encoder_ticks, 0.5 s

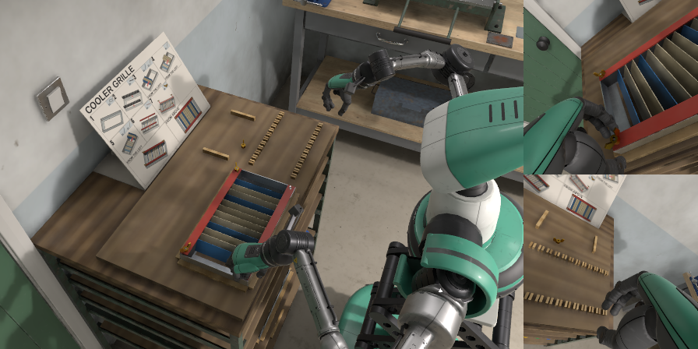R joints 117 75 -77 132 77 -100 72, 432 -262 192, -1 0 -100, 94 -35 -1, 22, tips 15 28 125, 24 65 125, 6 65 125, -10 40 66, -22 39 60. L joints 117 81 -101 132 64 -74 62, 469 269 77, 0 0 -100, -99 -13 0, 33, tips 15 -23 125, 24 -71 126, 6 -70 126, -10 -40 66, -22 -39 59. Torso joints 203. Base. Camera 228 778 1080, 25 -61 -75, -92 -40 1
3374,2900,1173,3544,2920,912,2865,22,15,28,125,24,65,125,6,65,125,-10,40,66,-22,39,60,3380,2967,901,3545,2777,1208,2755,33,15,-23,125,24,-71,126,6,-70,126,-10,-40,66,-22,-39,59,203,0,0,2048

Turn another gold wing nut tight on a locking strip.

3374,2900,1173,3545,2920,912,2865,22,15,28,125,24,65,125,7,65,125,-10,40,66,-21,39,60,3391,2984,921,3624,2782,1158,2805,32,15,-23,124,23,-71,126,6,-69,125,-10,-40,66,-21,-39,59,203,0,0,2048
